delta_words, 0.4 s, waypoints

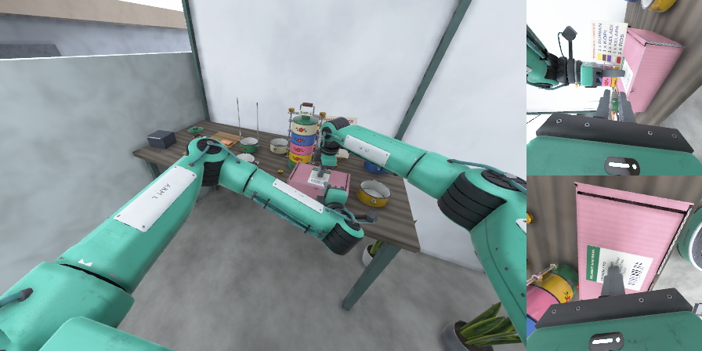R 239 436 596, -1 99 14, -9 14 -99, 0. L 213 392 453, 14 16 98, -11 98 -14, 16. Base. Camera 534, 0 60 80, 100 0 0

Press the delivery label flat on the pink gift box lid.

R left 1 down 3 near 1 tipaway 0 open 1 L up 1 tipaway 0 B500500500
